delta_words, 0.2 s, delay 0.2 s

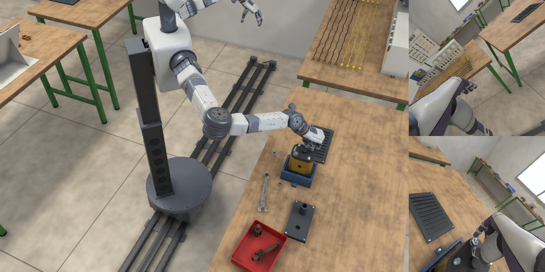R 435 1192 1048, 8 100 0, 100 -8 0, 8, tips 10 32 123, 17 63 125, 7 46 63, -10 43 56, -22 42 51. L 254 1155 2055, 0 100 0, -92 0 39, 96, tips 15 10 123, 21 -103 125, 4 -104 126, -13 -104 122, -29 -103 103. Base. Camera 1372, -2 73 69, 100 3 0

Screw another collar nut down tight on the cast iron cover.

R right 1 up 1 tipaway 0 open 7t507494502i499504500m500498510r500497507l501497507 L right 0t500500500i500500500m500500500r500500500l500500500 B500500500
